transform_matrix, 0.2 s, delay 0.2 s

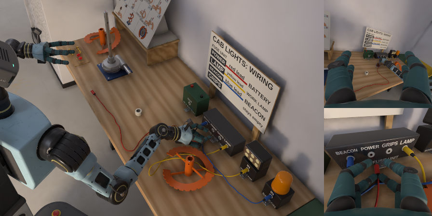R 594 -470 28, 64 -67 -37, -72 -69 0, 23, tips 19 -19 131, 19 20 131, -19 8 128, -19 -9 128. L 436 89 361, 53 -84 -7, -79 -53 31, 112, tips 19 66 131, 19 -66 131, -19 -66 131, -19 66 131. Base. Camera -326 -783 1180, 60 35 -72, 51 -86 1
right matrix: 0.257 -0.722 0.642 0.594 -0.269 -0.691 -0.671 -0.470 0.928 0.000 -0.372 0.028; gripper: 0.023; thumb: 0.019 -0.019 0.131; index: 0.019 0.020 0.131; middle: -0.019 0.008 0.128; ring: -0.019 -0.009 0.128
left matrix: 0.301 -0.790 0.534 0.436 0.111 -0.527 -0.842 0.089 0.947 0.313 -0.071 0.361; gripper: 0.112; thumb: 0.019 0.066 0.131; index: 0.019 -0.066 0.131; middle: -0.019 -0.066 0.131; ring: -0.019 0.066 0.131
base: 0.000 0.000 0.000

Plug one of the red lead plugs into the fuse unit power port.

right matrix: 0.257 -0.723 0.641 0.593 -0.268 -0.691 -0.671 -0.469 0.928 0.001 -0.372 0.032; thumb: 0.019 -0.020 0.131; middle: -0.019 -0.007 0.119; ring: -0.019 0.006 0.120
left matrix: 0.300 -0.790 0.534 0.436 0.111 -0.527 -0.842 0.089 0.947 0.312 -0.071 0.361
